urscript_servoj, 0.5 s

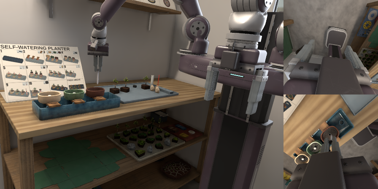R joints 45 28 33 82 -20 37 92, 333 -526 200, -12 -17 -98, -85 52 1, 11. L joints -4 7 32 109 0 32 4, 379 167 251, 0 0 -100, 0 -100 0, 94. Torso joints 843. Base. Camera 850 384 380, -65 -71 -27, -76 65 10
servoj([0.7859, 0.4899, 0.5686, 1.4327, -0.3475, 0.6426, 1.6125]) # right
rq_move(225) # right
servoj([-0.0668, 0.1166, 0.5583, 1.9066, -0.0021, 0.5592, 0.0682]) # left
rq_move(0) # left
set_torso([0.843])
set_base([0.000, 0.000, 0.0000])

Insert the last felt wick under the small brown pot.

servoj([0.7644, 0.5311, 0.5682, 1.4002, -0.3432, 0.6293, 1.6166]) # right
rq_move(227) # right
servoj([-0.0665, 0.1165, 0.5582, 1.9067, -0.0012, 0.5599, 0.0673]) # left
set_base([0.000, 0.000, 0.0002])
